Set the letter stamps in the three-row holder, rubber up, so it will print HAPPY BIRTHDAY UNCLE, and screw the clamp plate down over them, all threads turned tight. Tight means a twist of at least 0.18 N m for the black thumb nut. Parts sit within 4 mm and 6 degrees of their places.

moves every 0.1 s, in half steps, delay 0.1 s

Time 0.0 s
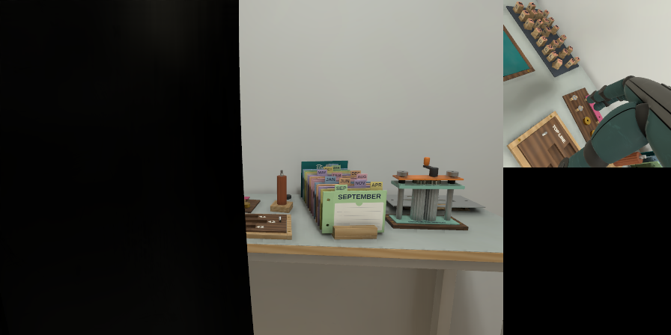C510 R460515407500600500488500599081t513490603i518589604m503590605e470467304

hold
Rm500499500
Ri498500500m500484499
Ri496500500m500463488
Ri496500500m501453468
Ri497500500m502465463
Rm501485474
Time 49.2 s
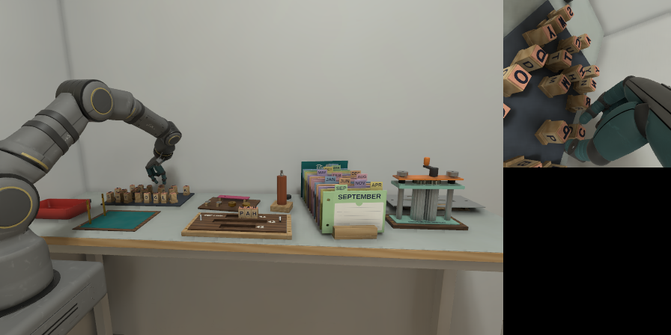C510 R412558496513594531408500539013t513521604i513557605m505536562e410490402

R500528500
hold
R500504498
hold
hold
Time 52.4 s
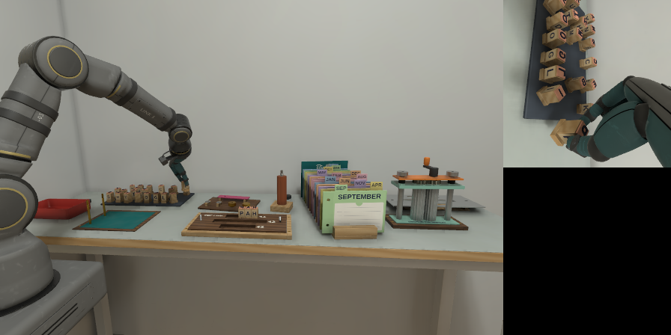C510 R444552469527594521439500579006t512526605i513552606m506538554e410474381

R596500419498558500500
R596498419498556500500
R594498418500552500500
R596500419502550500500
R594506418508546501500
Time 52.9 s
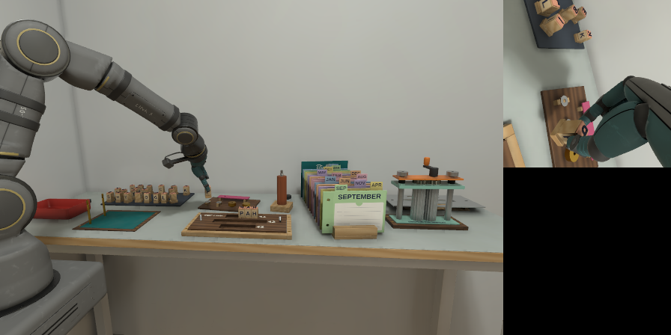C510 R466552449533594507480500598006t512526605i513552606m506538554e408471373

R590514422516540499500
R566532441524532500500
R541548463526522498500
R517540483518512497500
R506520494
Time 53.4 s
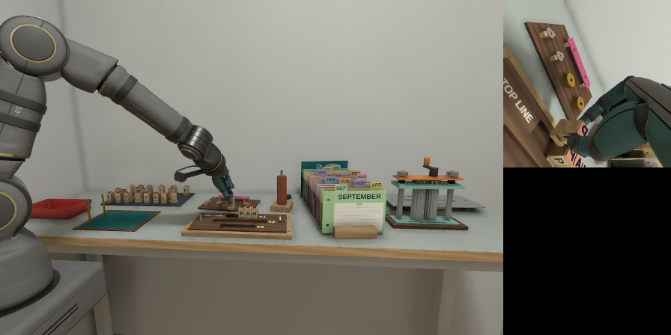C510 R484557434535593510509486599006t512526605i513552606m506538554e413472370

hold
hold
hold
R506502500502502502500
R510504499
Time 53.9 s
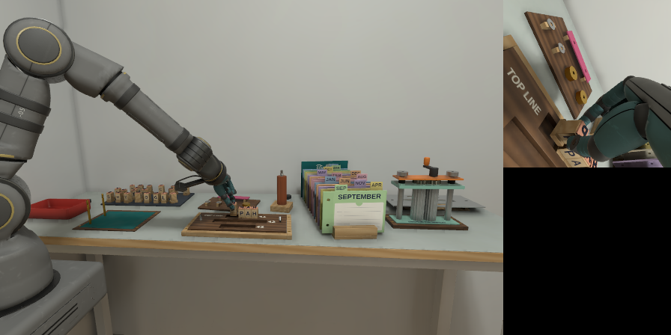C510 R485560433536593512511482598006t512526605i513552606m506538554e414472370

R510506499
R506506498
R502504498496500502500
R500504498490500501500
R500504502484500503500
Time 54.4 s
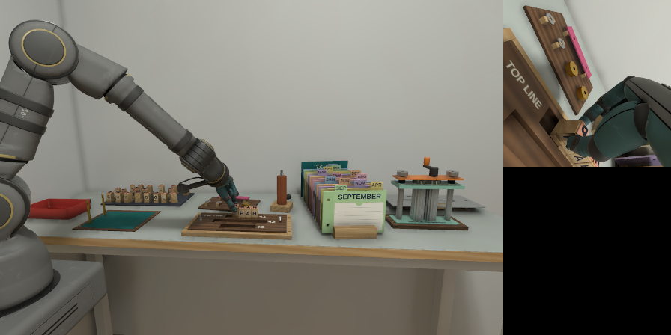C510 R486561432535593512512483598006t512526605i513552606m506538554e416473371

R502508506478500502500
R503508510478500502500
R503508510480502503500
R501504508488502501500
R502502504
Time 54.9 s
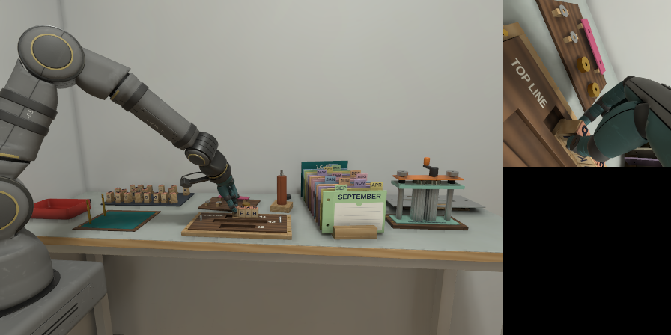C510 R486563433533594497513499599006t512526605i513552606m506538554e415474375

R500500500498500500500
R500500500
hold
Rt501506498i501494498
Rt500502499i500498499
Rt500499500i500501500
Rt500499500i500501500
Rt500498500i500502500
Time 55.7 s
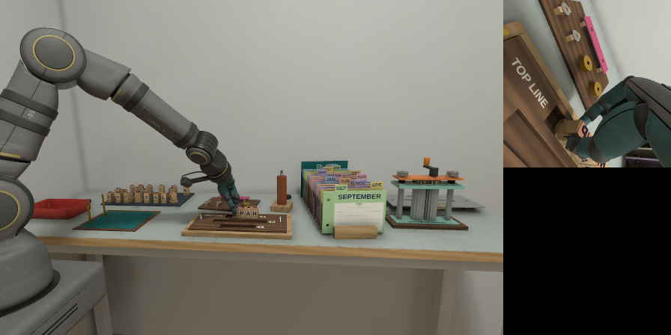C510 R486563433533594495513500599008t512524605i513553606m506538554e415474376

Rt500498500i500502500
Rt500497500i500503500
Rt500499500m500500502
Rm500499506
Rm500499506
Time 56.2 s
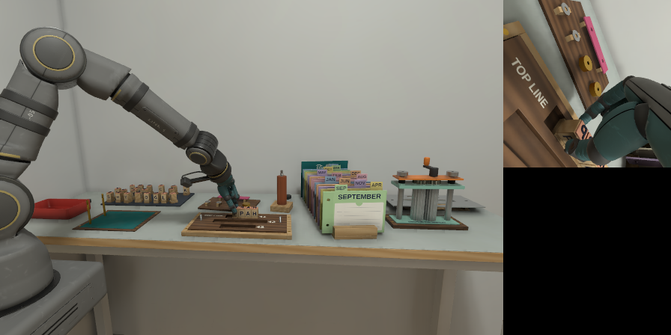C510 R486563433533594495513500599013t512522605i513556606m506537555e415474376

R500498500m500500505
Rm500499503
R500494500m500500502
R496472502i500499500m500500502
R485450507
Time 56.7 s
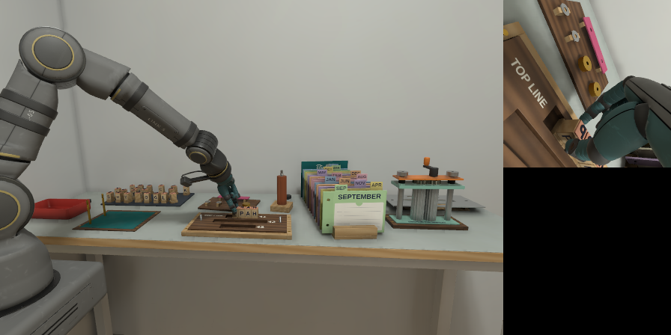C510 R486563433533594495513500599012t512522605i513557606m506536561e415474375

R456448521500502502500
R425462537502504506500
R402480547501506508500
R394492551501508510500
R392498553501508510500
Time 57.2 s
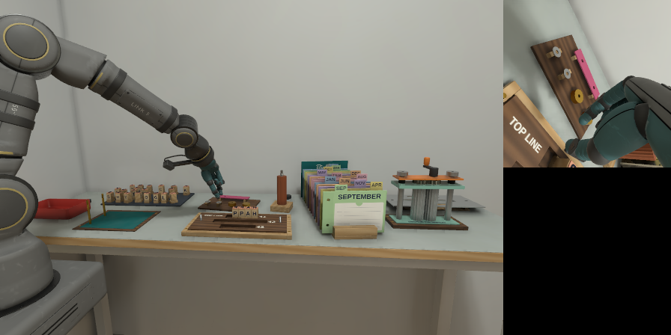C510 R472554440529595495516500599012t512522605i513556606m506536562e406470372

R392500553503508512500
R392500555503508512500
R392500553503510514500
R392498553503510514500
R392498551503510514500
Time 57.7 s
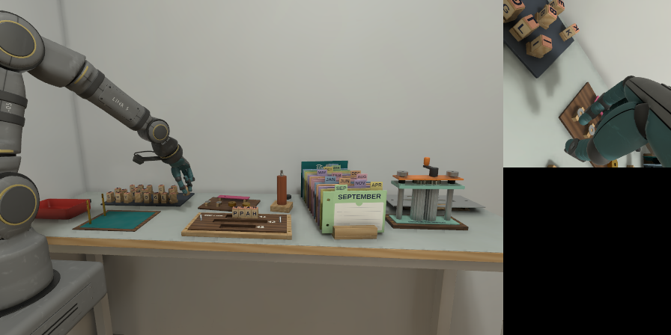C510 R446554452520598495522500597012t512522605i513556606m506536562e399469370

R392498553505510514500
R392500553505512514500
R394500553505512514500
R392500551503510512500
R392500551503508512500
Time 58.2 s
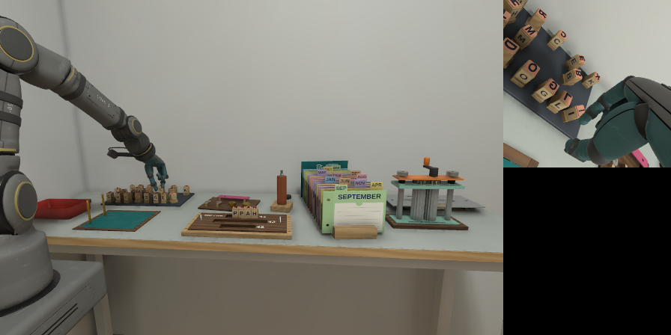C510 R421554464510599497530500595012t512522605i513556606m506536562e393469373

R392500551505508510500
R392500551505508510500
R396502549503506510500
R413510542503506508500
R436518532e460518527
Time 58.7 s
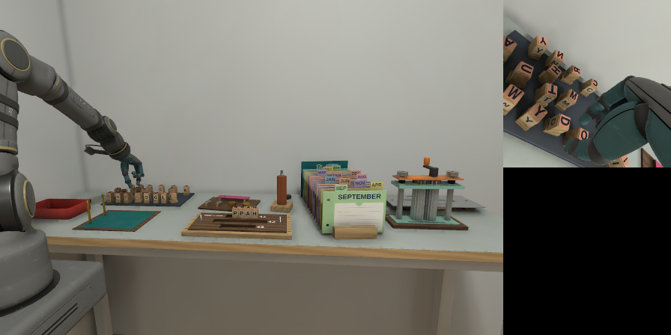C510 R396554475502600499536500593012t512522605i513556606m506536562e385472379

R465516518e473512516
Re487506507
hold
hold
hold
hold
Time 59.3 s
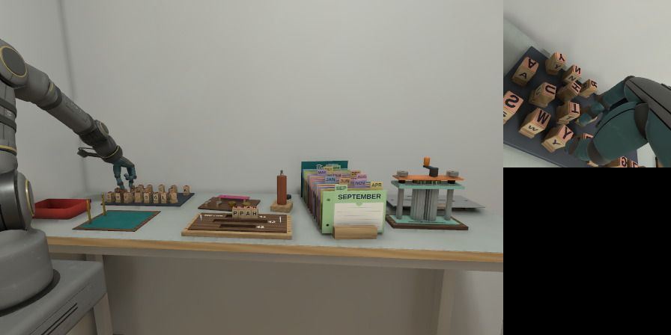C510 R389557479501600500537500593012t512522605i513556606m506536562e379475383

hold
R504500500
hold
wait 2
R498514500t501499500i500502500
R498530500500500502500
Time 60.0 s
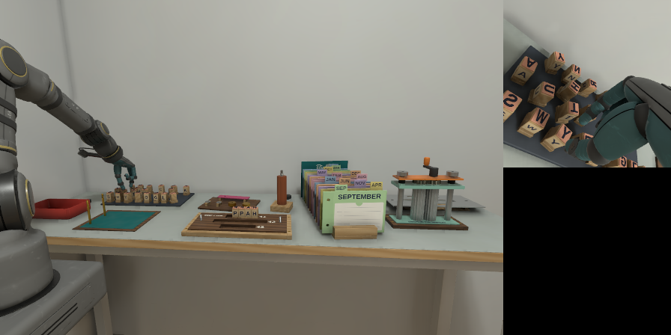C510 R390557479500600500537500593012t512522605i513556606m506536562e379475383

R498538500
R500534502
R500520500
hold
hold
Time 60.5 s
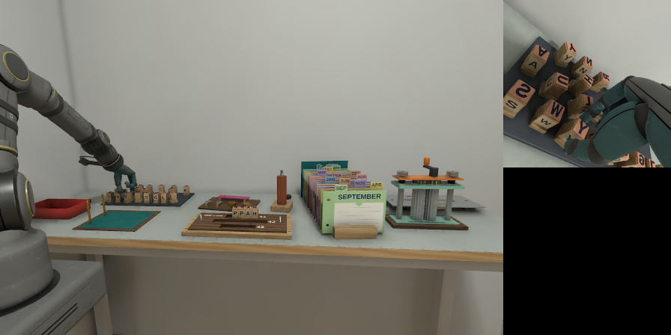C510 R389564479500600500537500593014t513521605i513558606m506536562e378477386

hold
Rt500503500i500496500
Rt500506500i500494500
Ri500494500
Rt499505500i500494500
Rt500502499i500496499
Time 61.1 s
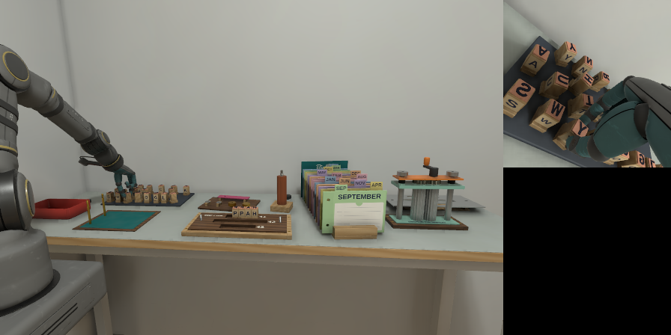C510 R389563479500600500537500593007t513525605i513553606m506536562e378477386

Rt500506498i501493497m500500498
Rt501508497i501492497m500500497
Rt501509498i501492498
Rm500500497
hold
